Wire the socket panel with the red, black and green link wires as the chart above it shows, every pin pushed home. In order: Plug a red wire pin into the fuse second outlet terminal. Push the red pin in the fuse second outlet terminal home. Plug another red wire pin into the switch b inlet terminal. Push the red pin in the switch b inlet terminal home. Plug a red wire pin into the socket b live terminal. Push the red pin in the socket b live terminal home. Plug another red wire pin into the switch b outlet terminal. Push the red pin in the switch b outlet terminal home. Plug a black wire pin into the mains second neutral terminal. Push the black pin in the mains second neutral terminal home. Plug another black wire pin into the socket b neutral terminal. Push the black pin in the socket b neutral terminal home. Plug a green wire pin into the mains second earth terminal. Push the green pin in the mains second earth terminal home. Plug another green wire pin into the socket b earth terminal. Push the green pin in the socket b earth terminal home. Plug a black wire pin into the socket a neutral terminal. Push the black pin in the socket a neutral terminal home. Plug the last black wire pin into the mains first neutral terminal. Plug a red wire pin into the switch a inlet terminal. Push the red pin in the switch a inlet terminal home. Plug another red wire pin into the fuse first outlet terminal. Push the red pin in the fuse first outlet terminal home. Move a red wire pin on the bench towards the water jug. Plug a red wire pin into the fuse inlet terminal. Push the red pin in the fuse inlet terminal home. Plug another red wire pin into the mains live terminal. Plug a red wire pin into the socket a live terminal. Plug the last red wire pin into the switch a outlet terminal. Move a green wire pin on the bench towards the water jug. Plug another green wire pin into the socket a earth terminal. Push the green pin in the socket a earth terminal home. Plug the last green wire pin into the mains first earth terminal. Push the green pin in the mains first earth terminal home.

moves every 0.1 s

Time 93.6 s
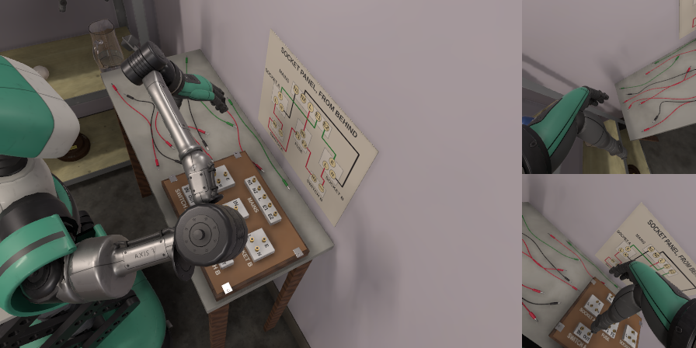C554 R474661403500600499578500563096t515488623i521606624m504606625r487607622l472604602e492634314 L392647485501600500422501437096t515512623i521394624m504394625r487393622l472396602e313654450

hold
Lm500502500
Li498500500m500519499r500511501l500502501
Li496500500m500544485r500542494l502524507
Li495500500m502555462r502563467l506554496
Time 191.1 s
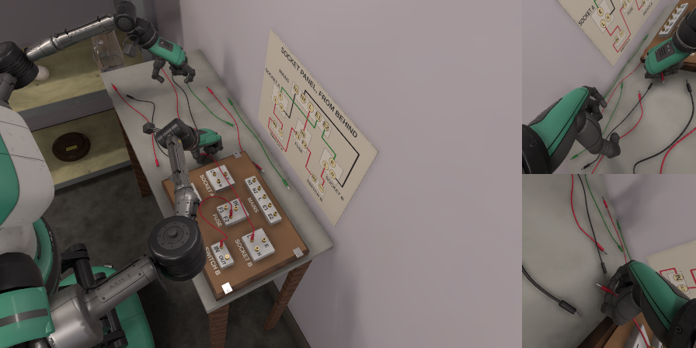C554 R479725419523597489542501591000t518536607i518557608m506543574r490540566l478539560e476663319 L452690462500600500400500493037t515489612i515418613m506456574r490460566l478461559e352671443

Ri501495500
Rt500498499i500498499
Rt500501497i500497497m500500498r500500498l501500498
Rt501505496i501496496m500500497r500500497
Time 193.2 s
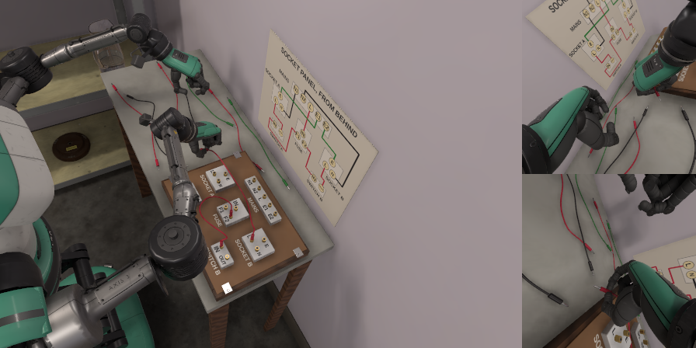C554 R480712415527595485546501589000t518537606i520554608m506545562r490542556l478542551e477657317 L468688447514599495402515510010t517470606i518435608m506456574r490460566l478461559e361675443

R505456477493507493500e499473494 L539497460496513488500t500503499i501504498m500500499r500500499
R507460472493507492500e500473491 L539497460496513488500t500503500i500502500m501500500r500500499
R508468467493507493500 L540496461496512488500t500499500m500500501r500501500
R509478460493507493500 L540495461496512488500m500500501r500500501
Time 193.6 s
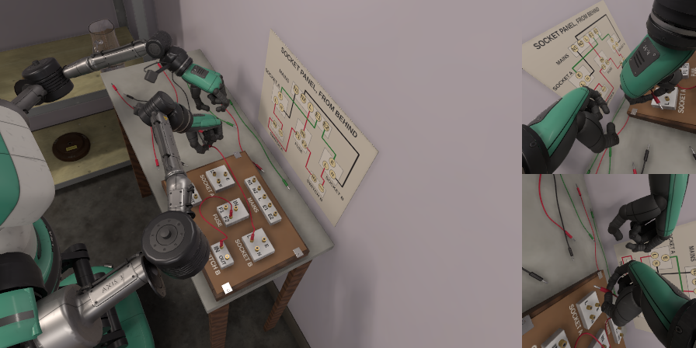C554 R484695403535590474555503584000t518537606i520554608m506545562r490542556l478542551e477647313 L486687431529595486409532527009t517471606i518438608m507456574r490460566l478461559e374681442

R510489454492508493500 L539497460497513488500t500498499i500502499
R512496451492508492500 L539497460497513488500t500494497i501507497m500500497r500499498l501500499
R513499449492507492500e509490472 L539496461496512489500t500499500i499500500m500500499r500500499l501500500
R513501448492507493500e509489470 L536496464496511489500i500498501
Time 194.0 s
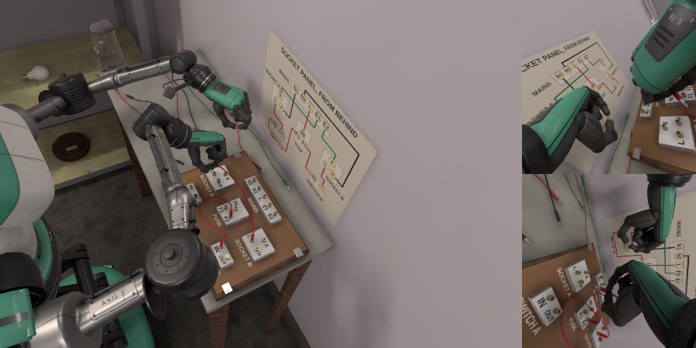C554 R488692386541583463563504578000t518537606i520554608m506545562r490542556l478542551e482642302 L501685416539589476420546539002t518467605i519442606m506457573r490460565l479461559e390687436

R513501447493508493500e507491470 L531497468497510490500m500500502r500500501l500500501
R512501447493508493500 L523498477498508493500m500500501
R512500448492508492500e505493469 L515498485499505495500
R512501448492507492500e498483472 L507499493
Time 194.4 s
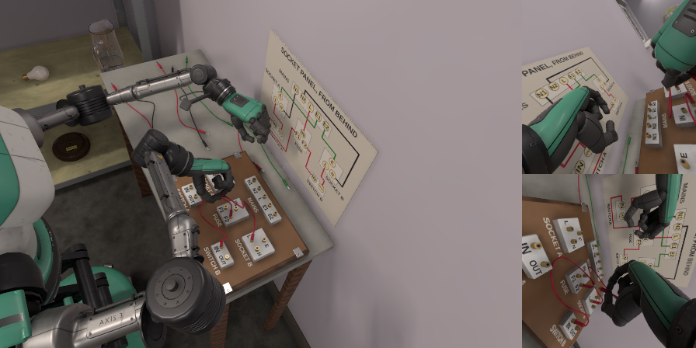C554 R495692361545573449572504570000t518537606i520554608m506545562r490542556l478542551e485639289 L515684404546583467433556548005t518468606i518438608m506457574r490460566l479461560e401689430

R512501448492508492500e494476471
R512503449492508493500e491475474 L499499500
R512507452493508493500e493484479
R510514460494507494500e498495485
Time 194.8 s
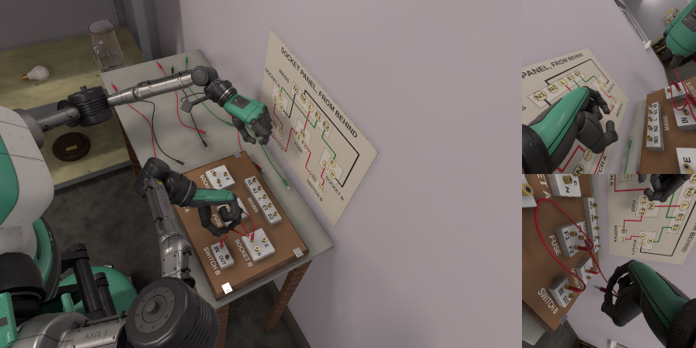C554 R501692340547563438579501561000t518537606i520554608m506545562r490542556l478542551e482630278 L515684403547582467433557548005t518468606i518438608m506457574r490460566l479461560e401689429

R507519470495505495500
R505521481496504496500
R502520490497502498500
R500515496
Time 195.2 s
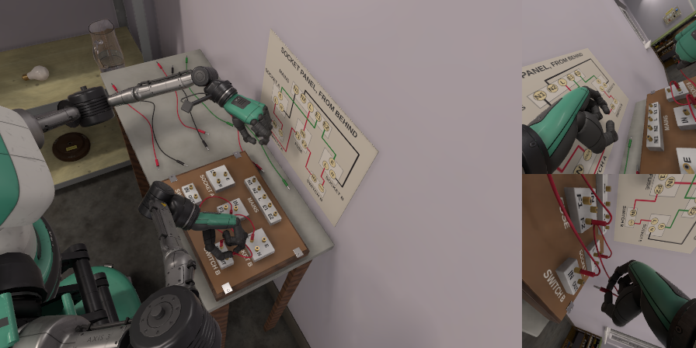C554 R504700330547556432582500557000t518537606i520554608m506545562r490542556l478542551e484633277 L515684403547582467433557548005t518468606i518438608m506457574r490460566l479461560e401689429

R500508499
R500503500
hold
hold
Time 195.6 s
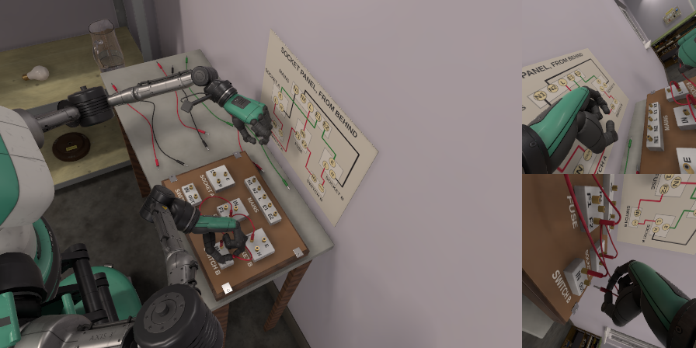C554 R504703330547556432582500557000t518537606i520554608m506545562r490542556l478542551e484634277 L515684403547582467433557548005t518468606i518438608m506457574r490460566l479461560e401689429

Rt502506497i500494496r500501500
hold
hold
hold
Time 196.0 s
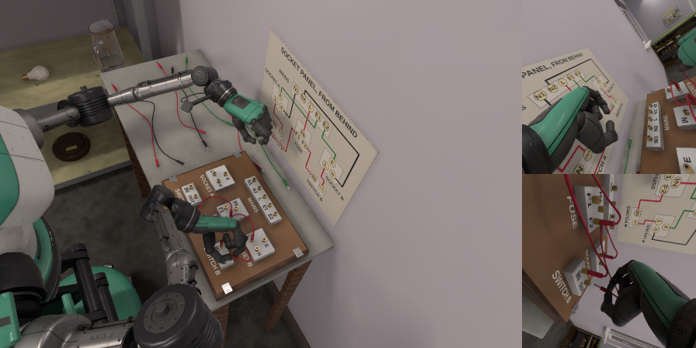C554 R504703330547556432582500557000t519537606i519554608m506545562r490543556l478542550e484634277 L515684403547582467433557548005t518468606i518438608m506457574r490460566l479461560e401689429

hold
R500501500
R500503500
R500505500
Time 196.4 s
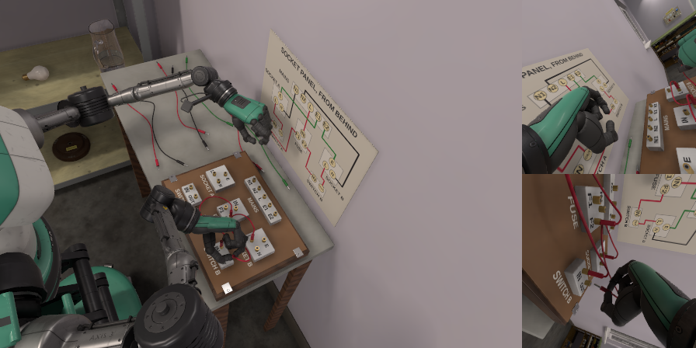C554 R504703330547556432582500557000t519537606i519554608m506545562r490543556l478542550e484634278 L515684403547582467433557548005t518468606i518438608m506457574r490460566l479461560e401689429

R499505500
R499505501
R498504501
R498504502501500500500
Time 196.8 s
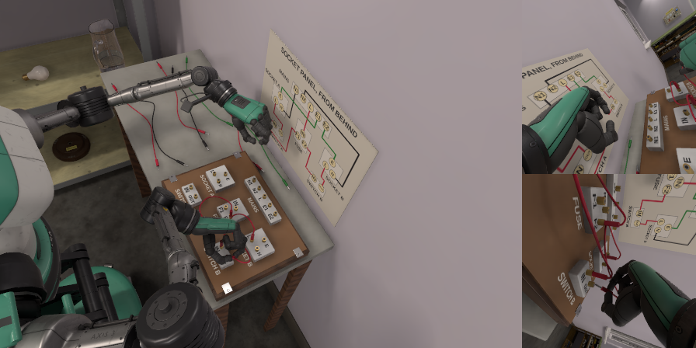C554 R503705330547556432582500557000t518537606i519554608m506545562r490543556l478542550e485635279 L515684403547582467433557548005t518468606i518438608m506457574r490460566l479461560e401689429

R497504503503500500500
R496502504507500501500
R495500504512499501500
R494499504515499501500e501500482
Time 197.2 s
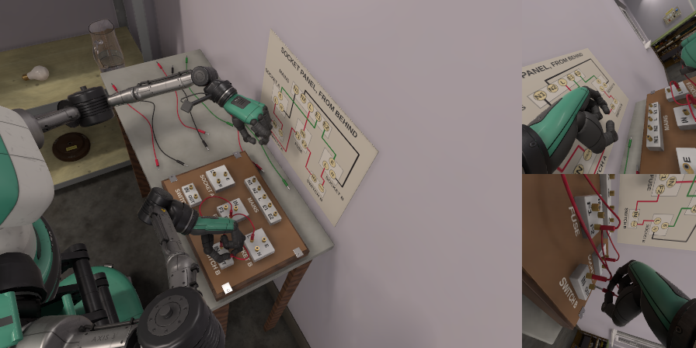C554 R502705332547563438582495557000t518537606i519554607m506545562r490543556l478542550e485636276 L515684403547582467433557548005t518468606i518438608m506457574r490460566l479461560e401689429

R495499504516499502500e499500483
R496499503513499501500
R497499502509499501500
R498499501505500500500
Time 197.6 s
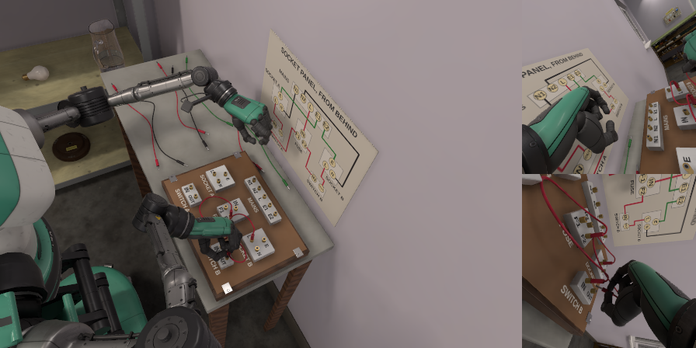C554 R500705334546574451582486556000t519537606i519554607m506545562r490543556l478542550e485637270 L515684404547582467433557548005t518468606i518438608m506457574r490460566l479461560e401690430

hold
hold
hold
R500497500
R500494500
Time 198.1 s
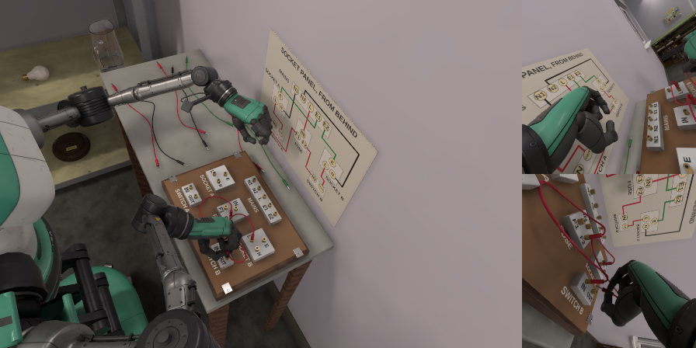C554 R500705334546575452582486556000t519537606i519554607m506545562r490543556l478542550e485637270 L515684404547582467433557548005t518468606i518438608m506457574r490460566l479461560e401690430

R500492500498500500500
R499493501496500501500
R499497503491501501500
R500502503487501501500
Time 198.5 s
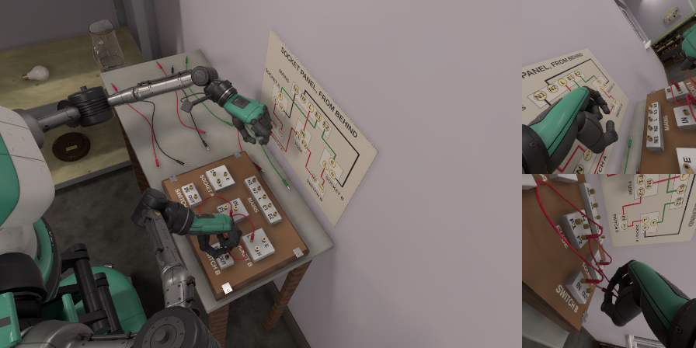C554 R500703334545572447582490556000t519537606i519554607m506545562r490543556l478542550e485635272 L515684403547582467433557548005t518468606i518438608m506457574r490460566l479461560e401690430

R500505503486501502500 L500500500
R500507502489501502500
R501507500494500501500
R502506497
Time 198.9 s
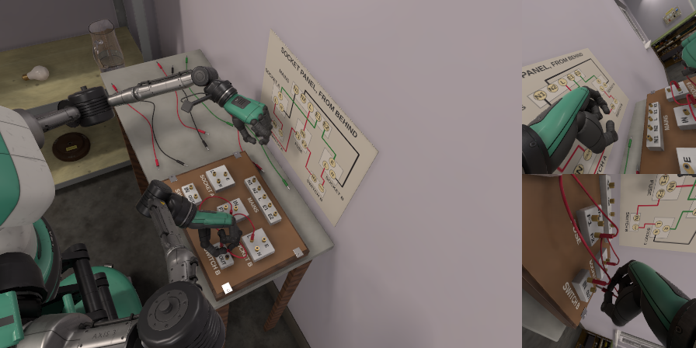C554 R500705335543564436583500556000t519537606i519554607m506545562r490543556l478542550e485636279 L515684404547582467433557548005t518468606i518438608m506457574r490460566l479461560e401690430

R504503494
R505501492
R505499492e499497491
R504499493e498496494
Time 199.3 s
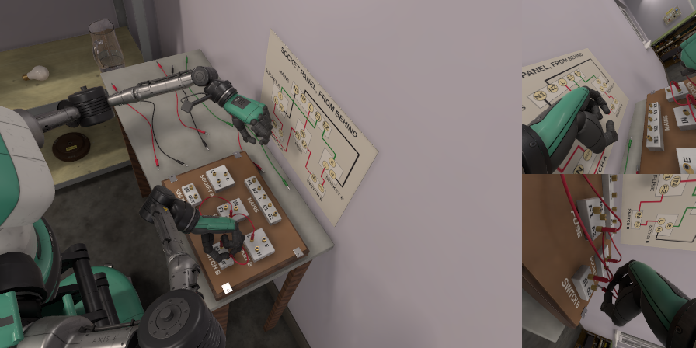C554 R502706332543564436583500556000t519537606i519554607m506545562r490543556l478542550e485636276 L515684403547582467433557548005t518468606i518438608m506457574r490460566l479461560e401689429

R503499495e499498495
hold
R501500498
R500500499
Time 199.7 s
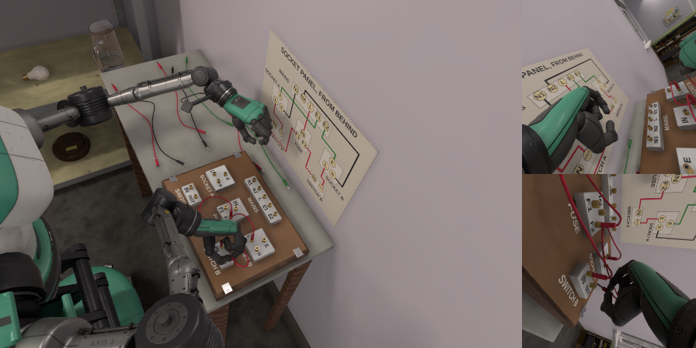C554 R503706330543564436583500556000t519537606i519554607m506545562r490543556l478542550e485636275 L515684403547582467433557548005t518468606i518438608m506457574r490460566l479461560e401689429

Rt500505498
hold
hold
R499500499
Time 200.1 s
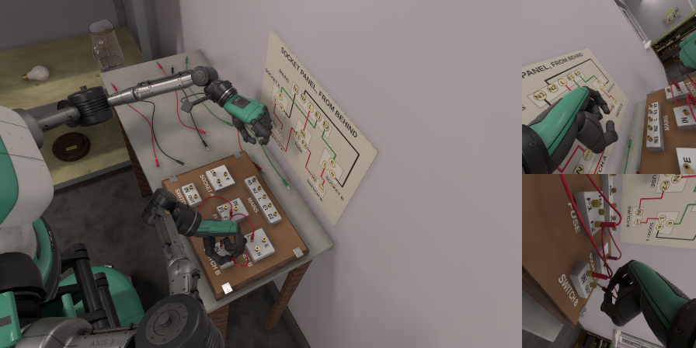C554 R503706330543564436583500556000t519537606i519554607m506545562r490543556l478542550e485636274 L515684403547582467433557548005t518468606i518438608m506457574r490460566l479461560e401689429

hold
R498500498
R498500497
R498501498
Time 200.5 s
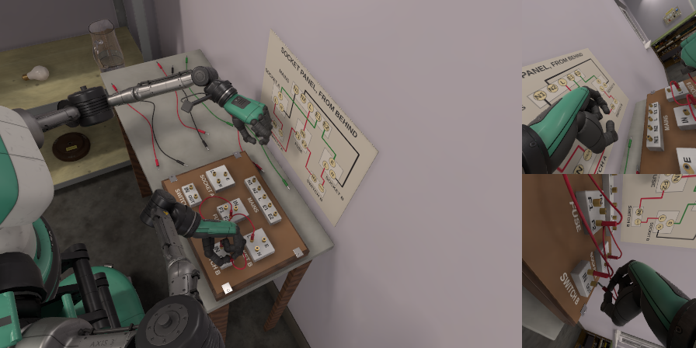C554 R502706330543564436583500556000t519537606i519554607m506545562r490543556l478542550e485636274 L515684403547582467433557548005t518468606i518438608m506457574r490460566l479461560e401689429

hold
R499501500
R499502501
R498503502
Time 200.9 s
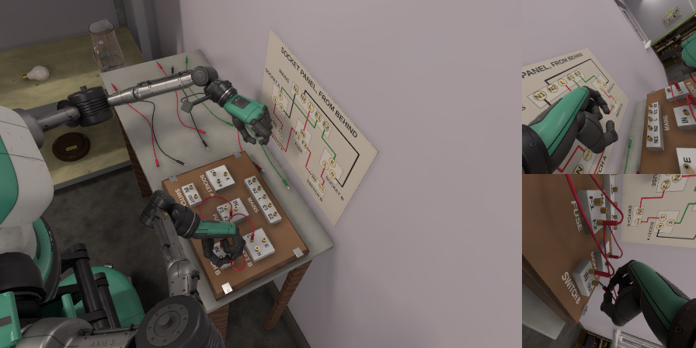C554 R502707330543564436583500556000t519537606i519554607m506545562r490543556l478542550e485636274 L515684403547582467433557548005t518468606i518438608m506457574r490460566l479461560e401689429

R498502502501500499500
R497500503504500499500
R497498504508499499500
R496497505511499499500
